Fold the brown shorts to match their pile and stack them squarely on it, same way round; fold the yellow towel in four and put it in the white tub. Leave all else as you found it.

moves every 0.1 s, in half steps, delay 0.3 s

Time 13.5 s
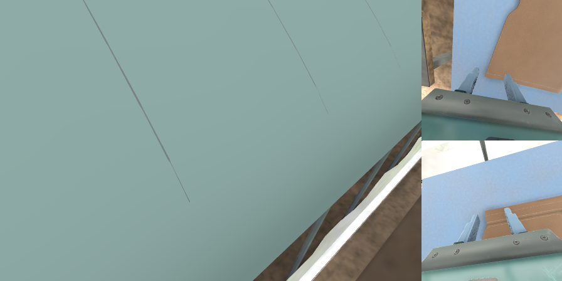C541 R653757561539579453423500436056e557707590 L609755663500600500425500434055e635689732

R506506499 L498514500
R502502500
L500500500
hold
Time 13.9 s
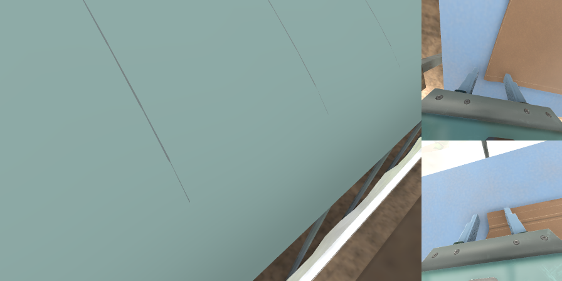C541 R656761560539579453423500436056e560710593 L607762664500600500423500436055e636692732

hold
R500504500 L500502500
R500506500 L500506500
R500510500 L500512500
R500514498 L498514500
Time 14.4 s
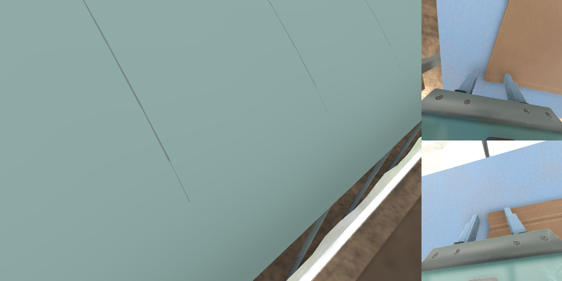C541 R656761560540579453423500436056e560710594 L607763664500600500423500436055e636692732

R498516498 L498514500
R498514498 L498514500
R498512498 L498514500
R500512500 L498512500e500498496
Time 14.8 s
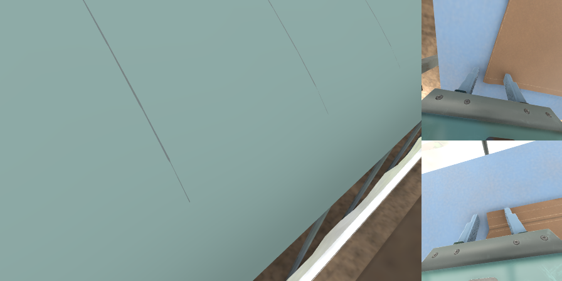C541 R656764560540579453423500436056e560711594 L607765664500600500423500436055e636694731

R500510500 L498510500
R500506500
L500502500
hold
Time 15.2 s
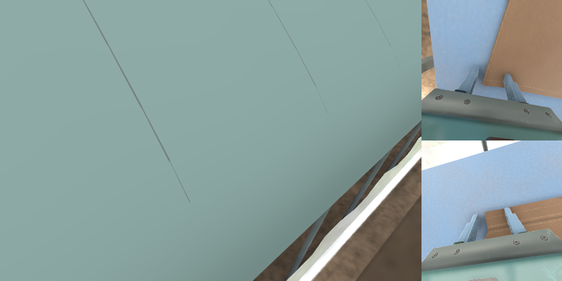C541 R656766560540579453423500436056e560713594 L607768664500600500423500436055e636694730

L500502500
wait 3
R500506500 L500504500
L500506500
R500506500
hold
hold
R498506498502500500497 L498506498502500500497
R496506497 L496506497
R495506495 L496506497502500500497
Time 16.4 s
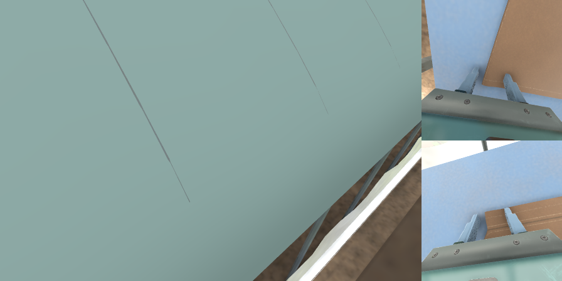C541 R656766560540578452423500436056e560713594 L607768664500600499423500436055e636694731

R495506495500500500497 L496506497
R493506495 L496506497500500500497
R493506495502502502497 L495506495
R495506495 L496506497502500500497
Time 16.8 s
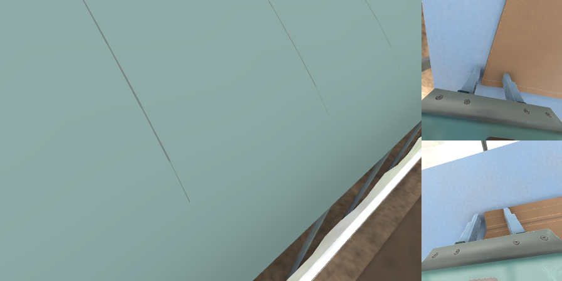C541 R655766559540578452423500436049e559712592 L606768664500600500423500436049e636694729

R495506495502500500497 L496506497
R493506495 L496506497500500500497
R493506495500500500497 L495506495
R495506495 L496506497502500498497
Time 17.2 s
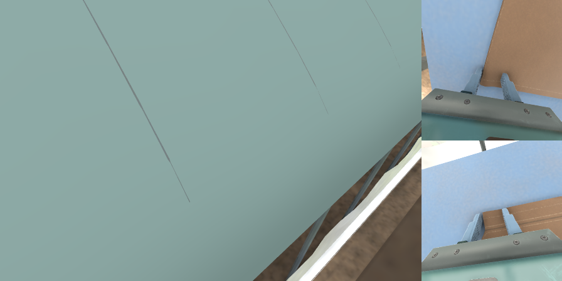C541 R654766558540579452423500436043e558712591 L605768663500600500423500436043e637694728

R495506495502500502497 L496504497
L498506496502500500497
R498506496500500500497 L498506498
Re500496498 L500506500500500500497
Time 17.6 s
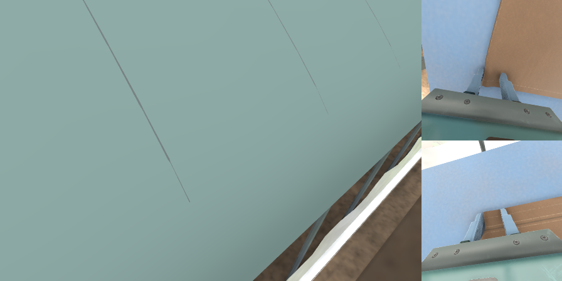C541 R653766558540579453423500436037e557712589 L604768662500600500423500436036e636694727

R500506498500500500497
L502506502502498500497
R500506500502500500497
L502506502502500500497
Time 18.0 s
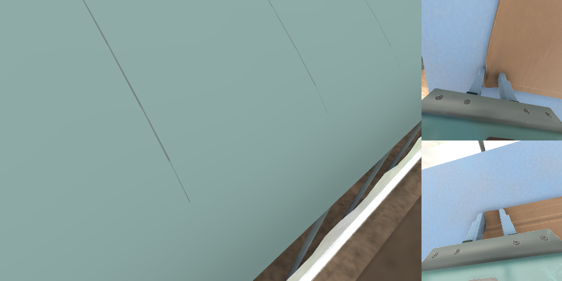C541 R652766557540578452423500436031e557711589 L603768662500600499423499436031e637694726

R502506500502500500497
L502506502500500498497
R500506502502500500497
L502506502502500500497
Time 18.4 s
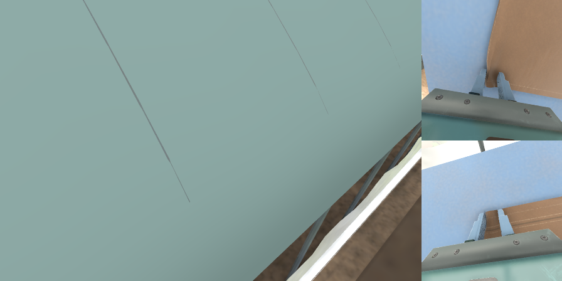C541 R652766557540578452423500436025e557711589 L603768662500600500423499436026e637694726

R502506500500500500497
L502506502502500500497
R502506500502500502497
L502506502502498500497
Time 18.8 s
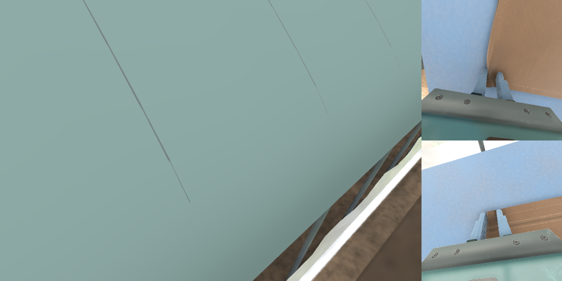C541 R652766557540578452423500436020e557711589 L603768662500600499423499436020e637694726

R500506502500500500497
L502506502500500500497
R502506500502500500497
L502506502502500498497
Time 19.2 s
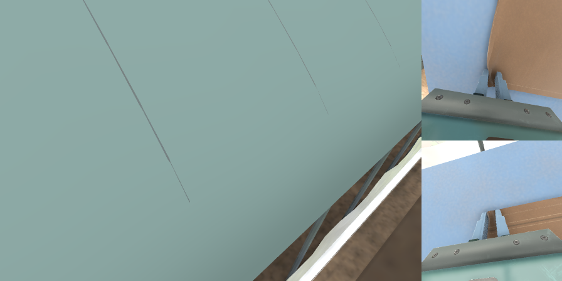C541 R652766557539579452423500436015e557711589 L603768662500600500423499436016e637694726

R502506502502500500497
L502506502502500500497
R502506500500500500497
hold
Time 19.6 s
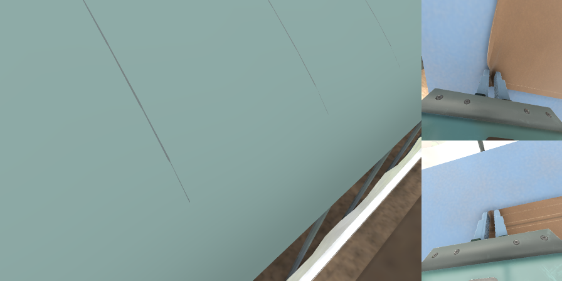C541 R652766557539579453423500436010e557711589 L603768662500600499423500436012e637694726

hold
hold
L502506502502500500495
L502504502502500500495
hold
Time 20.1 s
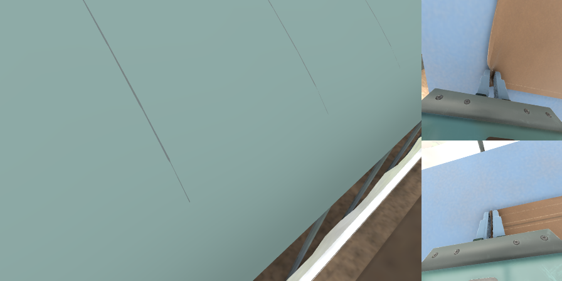C541 R652766557539578452423500436007e557711589 L603768662500600499423500436010e637694726

hold
hold
L500504500500500500490
hold
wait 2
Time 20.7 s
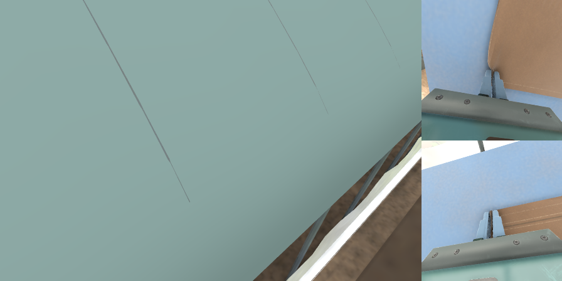C541 R652766557539579452423500436007e557711589 L604768662500600500423500436004e637694726

R500498500 L500492502
R500490500 L498476500
R498478498 L494458497
R495468495 L491444493
R493466493 L489438491
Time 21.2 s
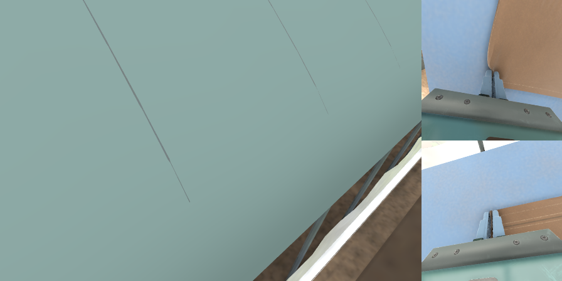C541 R652766557539579452423500436007e557711589 L604767662500600500423500436003e636693727

R493468495 L487438490e489464491
R493468495 L484440488
R493470493 L482442486
R493472491 L482442484
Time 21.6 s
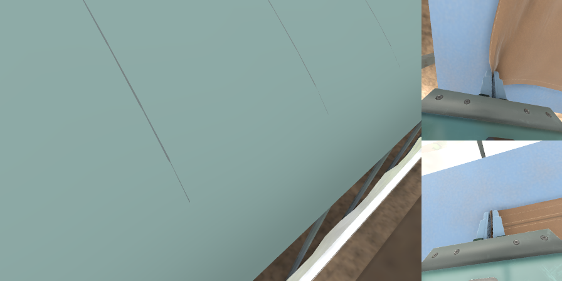C541 R651760557539579453423500436007e555707586 L602755660500600500423500436003e635687726

R491474491e491478491 L480444482
R489474491 L478444481500500502500
R491474491 L475446479
R491476491 L473446479
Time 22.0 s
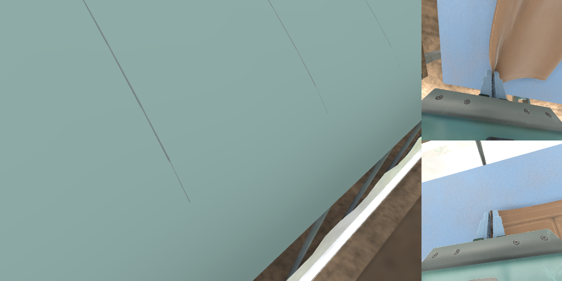C541 R650754555539579453423500436007e553703584 L598743657501600500423500436003e632680722

R489474489 L473448477
R486474488 L471450475e478468470
R486478488502502498500 L469454474500502500500e476468469
R484478486502504498500 L466456472500504500500e476472465
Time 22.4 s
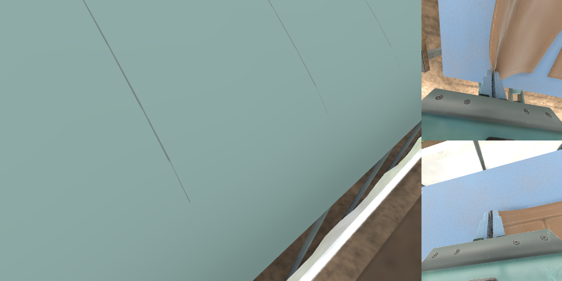C541 R648748553539579453423500436007e550700582 L593731652500600500423500436003e629675717

R484478484 L464458470500504502500e475476463
R484478484502502498500 L464460468500504502500
R484480484502502498500 L464462468500504500500
R484482486 L464468470
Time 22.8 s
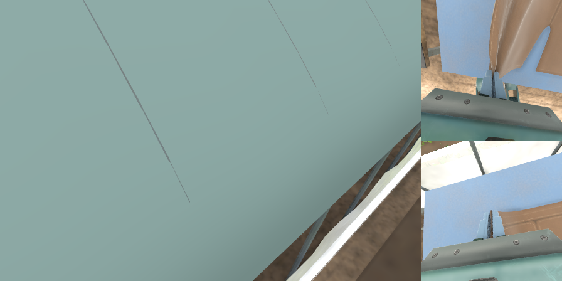C541 R644743550539579453422501437007e547697579 L587721646500600500422500438003e624668709

R484486488500502500500 L467474474500502500500
R489490489 L476480481
R493494493502502500500 L484486486500502500500
R498496496 L493494493
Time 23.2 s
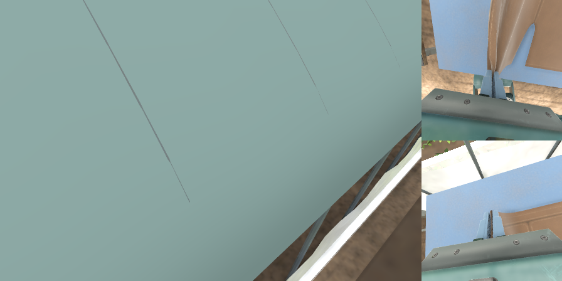C541 R641739547540579453421503438007e544696576 L579713639500600500421500439003e618664701

hold
L500500500
hold
hold
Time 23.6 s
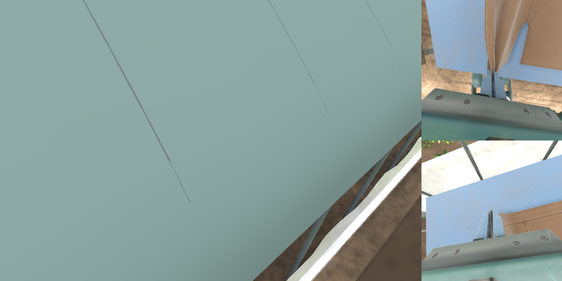C541 R639738546539579453421503439007e543695576 L576711636500600500420500440003e616664699

hold
hold
hold
hold
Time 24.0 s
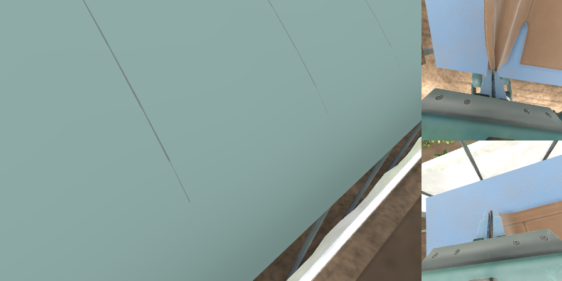C541 R639738546539579453421503439007e543695576 L576711636500600500420500440003e616664699

hold
hold
hold
hold
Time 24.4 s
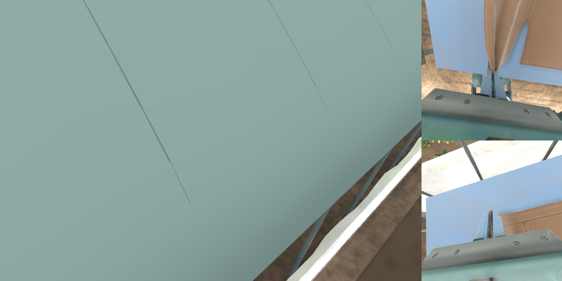C541 R639738546539579453421503439007e543695576 L576711636500600500420500440003e616664699

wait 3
B498497501
B497493503
B495488504
B494484506
B493480507
B492476509
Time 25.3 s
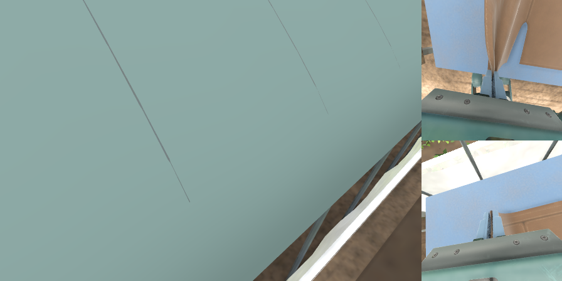C541 R638737545539579453421503439007e541695575 L575711636500600500420500440003e614664698

B491473510
B489470511
B488468512
B488466513
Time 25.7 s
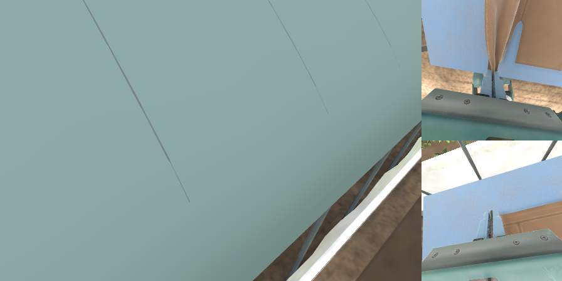C541 R634738542540579454422503437007e536695569 L568711631500600500422500438003e605664695

B487464513
B487462514
B486461514
B486461514
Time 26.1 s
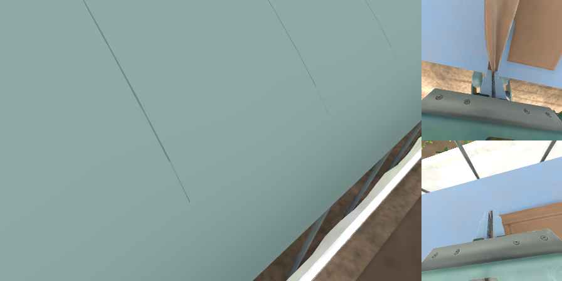C541 R627738538542579456425503434007e527695561 L558711625500600500424500435003e592664689

B487462514
B487462514
B487463514
B487465513
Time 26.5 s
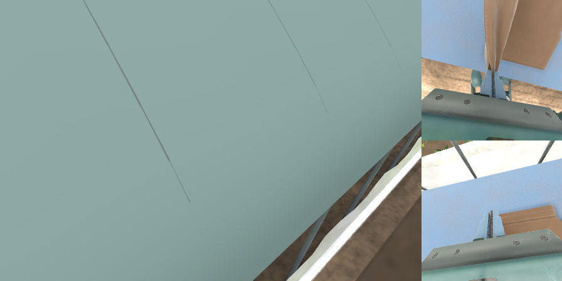C541 R619738533544579458428503431007e518695551 L546711616500600500427500432003e578664682

B488467512
B489470511
B491473510
B492476509
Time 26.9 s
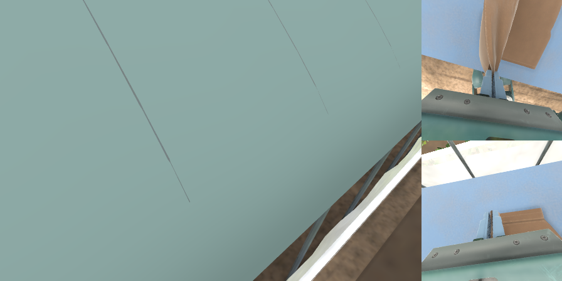C541 R611738527546579459430503428007e511695542 L536711608500600500430500429003e565664675

B493479508
B494483506
B495488504
B497492503
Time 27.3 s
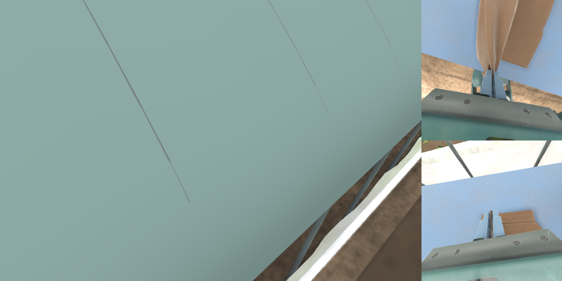C541 R606738523547579461433503426007e506695535 L528711601500600500432500427003e556664670

hold
hold
hold
hold
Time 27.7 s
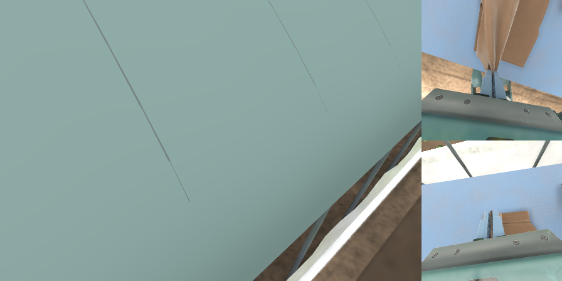C541 R604737521547579461434503425007e504695533 L525711599500600500433500426003e553664668

hold
hold
hold
hold
